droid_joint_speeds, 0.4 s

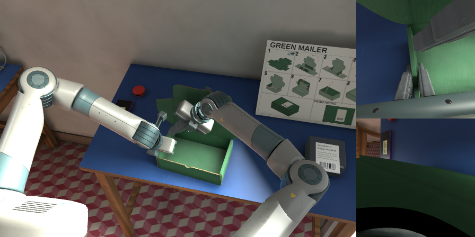R joints 86 31 -84 94 -77 59 -121, 658 7 106, 5 61 -79, 1 -79 -61, 0. L joints 105 17 -117 113 67 -66 102, 622 29 29, 43 -1 -90, -2 -100 0, 13. Torso joints 598. Base. Camera -37 -312 1080, 59 25 -76, 32 -94 -6

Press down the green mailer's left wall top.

[0.01, -0.02, -0.02, -0.01, 0.01, -0.01, 0.00, 1.00, 0.00, 0.00, 0.00, 0.01, -0.01, -0.01, 0.02, 1.00, -0.003, 0.000, 0.000, 0.000]
